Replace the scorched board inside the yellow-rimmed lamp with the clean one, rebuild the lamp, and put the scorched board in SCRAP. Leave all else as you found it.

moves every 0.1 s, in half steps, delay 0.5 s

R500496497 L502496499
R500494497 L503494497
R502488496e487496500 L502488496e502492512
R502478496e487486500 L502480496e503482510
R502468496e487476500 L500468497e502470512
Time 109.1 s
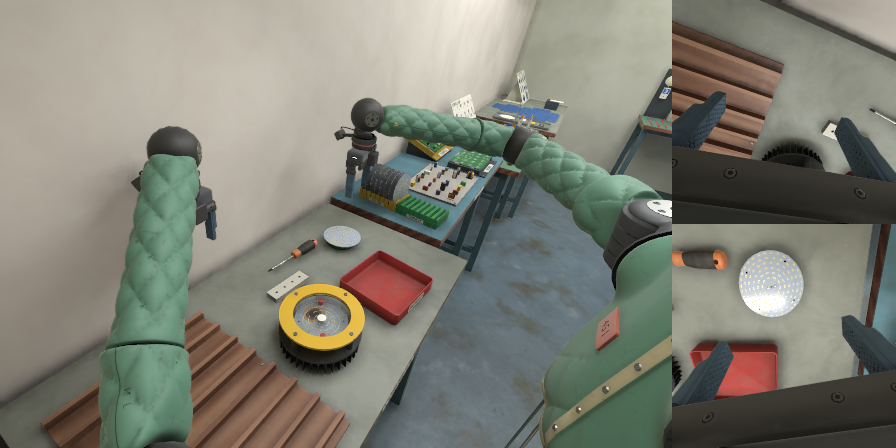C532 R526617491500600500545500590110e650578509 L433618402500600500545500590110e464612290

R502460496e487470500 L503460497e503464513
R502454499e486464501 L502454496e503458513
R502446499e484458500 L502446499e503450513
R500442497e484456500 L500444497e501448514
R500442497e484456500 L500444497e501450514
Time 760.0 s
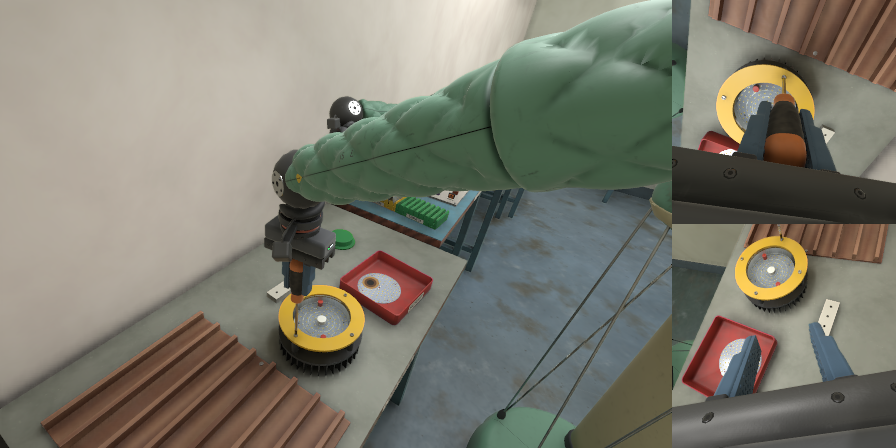C532 R506601451491570430401500513050e628574541 L491613374500600500412500547027e563495288

L502502496502608499500
L502502496502608499500e496534508
L503502497501608502500
L503502497501608502500e494528512
L502502496500608500500
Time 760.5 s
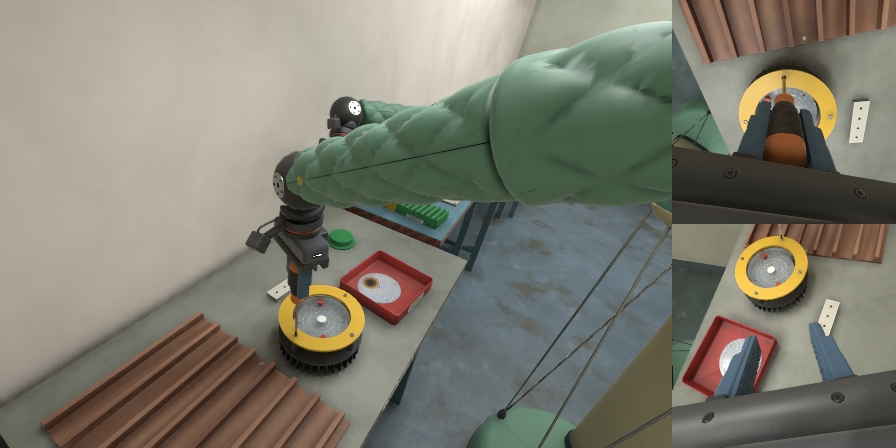C532 R506601451491570430401500514050e628574541 L492613374500600500463500593027e564498286

L502502496500606500500e496530511
L503502497500606500500
L503502497500606500500e496530511
L503502497500606500500e496524514
L502502496502606499500
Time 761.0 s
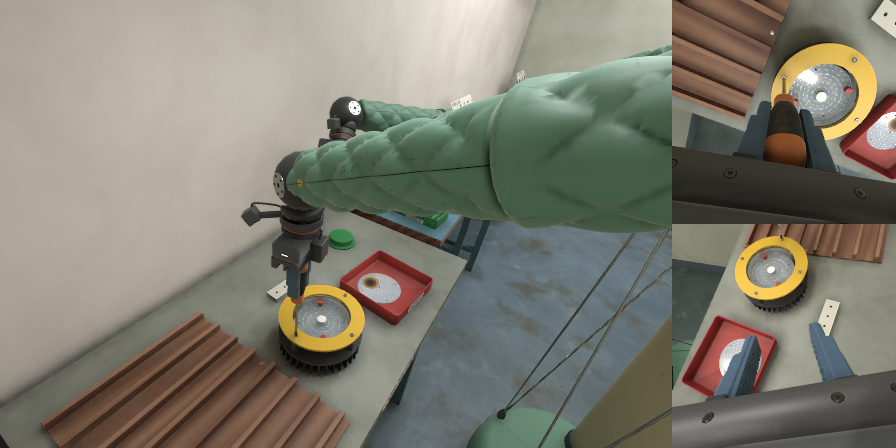C532 R506601451491570430401500514050e628573541 L491613374500600500555500583027e564501284

L503502497500608500500e496526514
L503502497500606500500
L503502497500606500500e497522513
L502502496502606499500
L503502497500608500500e497522513
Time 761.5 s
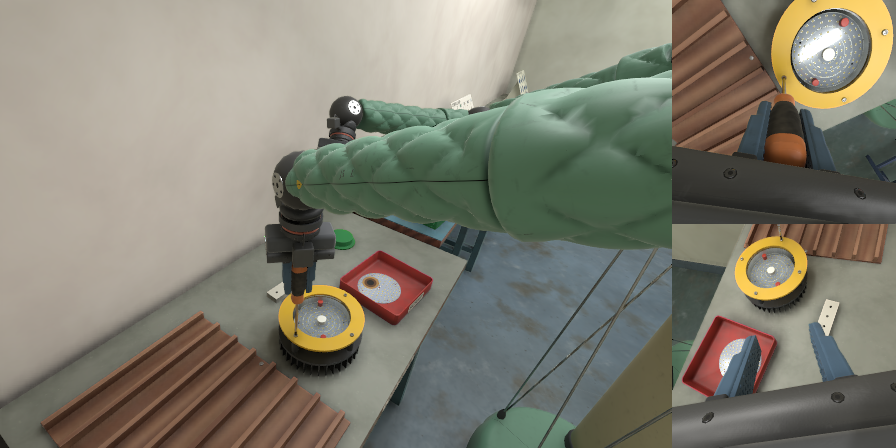C532 R506601451491570430401500514050e628574541 L491613374500600500600500503027e564505283

L503502497501608502500
L503502497500608500500e497522513
L502502496502608499500
L502502496500606500500e494520518
L503500497500600500500
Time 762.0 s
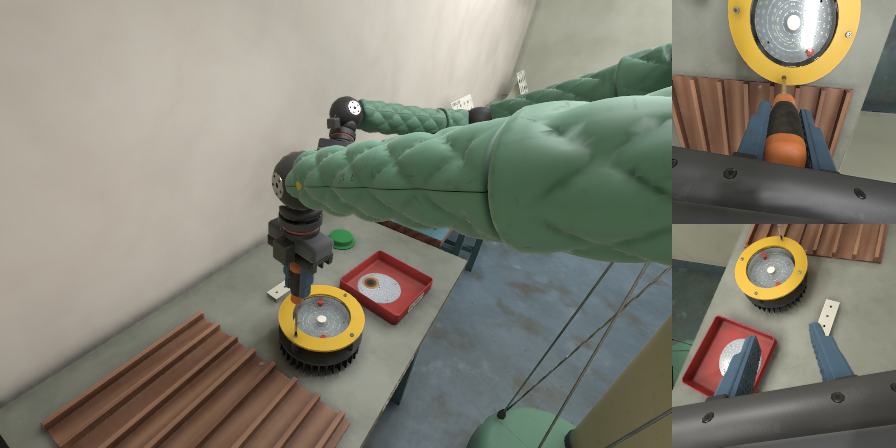C532 R506601451491570430401500514050e628573541 L491613374501600500560499420027e565507282

L503492497500560500500
L502484496501510502500
L502482496500454500500e494502518
L503488497500414500500e494498521
L504494499500396500500e494506521
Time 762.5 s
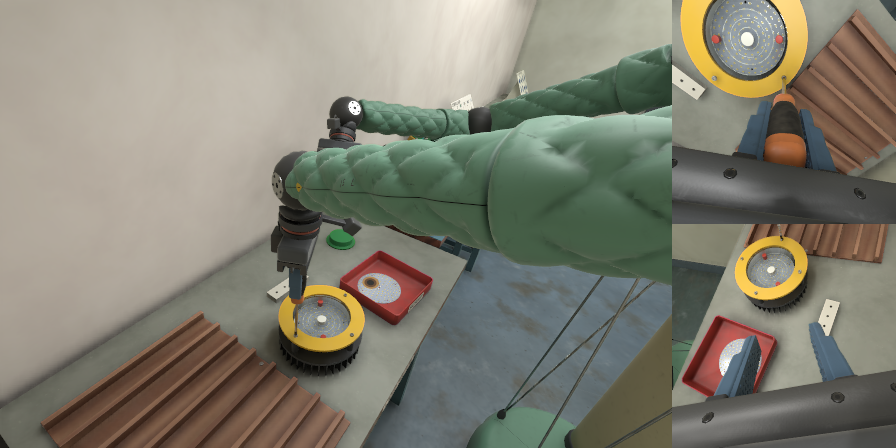C532 R506601451491570430401500514050e628573541 L491613374500600500468500405027e565508281

L503496497500392500500e492510522
L503496497500392500500
L503496497500392500500e492508522
L503498497500390500500
L502496499500390500500e492504522
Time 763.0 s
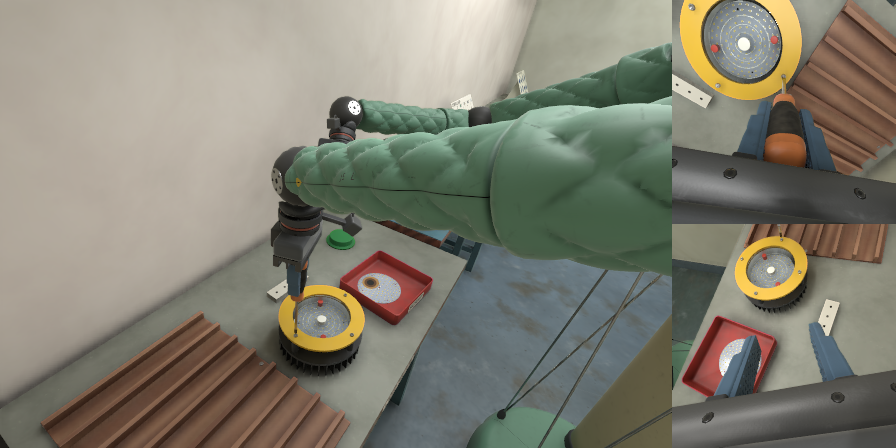C532 R506601451491570430401500514050e628574541 L491611374500600500492500400027e565506281

L503498497500390500500
Re486506486 L503496497498392501500e493504523
L503498497500390500500e492504525
L502494499500392500500
L503494497500390500500e494506521
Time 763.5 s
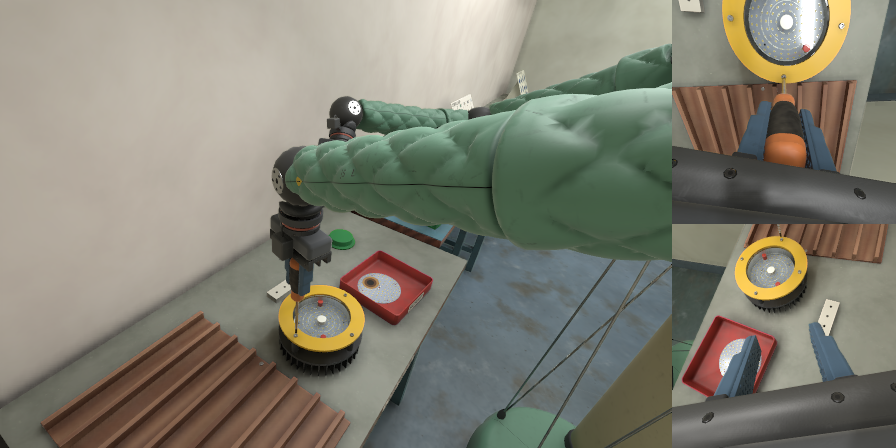C532 R506601451491570430401500514050e628574541 L491611374500600500579500439027e565505282

L503498497500390500500e492506525
L502496499500392500500
L502496499500390500500e493502523
L503496497500390500500
L503496497500392500500e493500523
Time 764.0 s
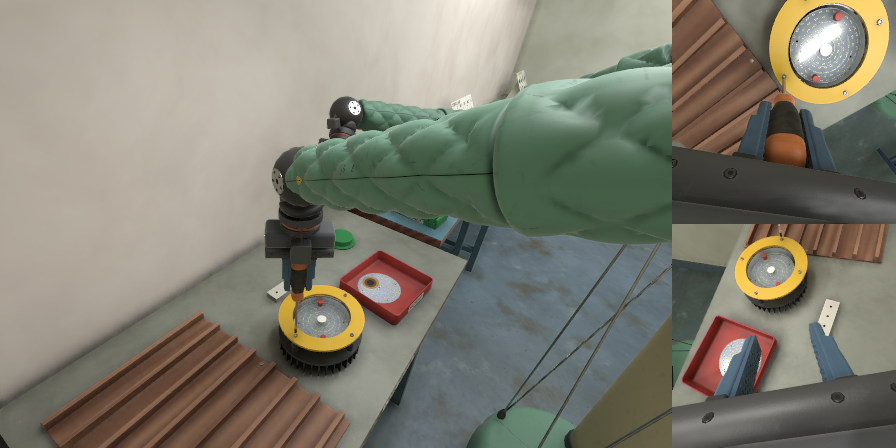C532 R506601451491570430401500514050e628574541 L491611374500600500595500532027e565502283

L503498497500392500500
L502496499500390500500e491502528
L503498497500388500500
L502494499498390501500e495498525
L503496497498390501500
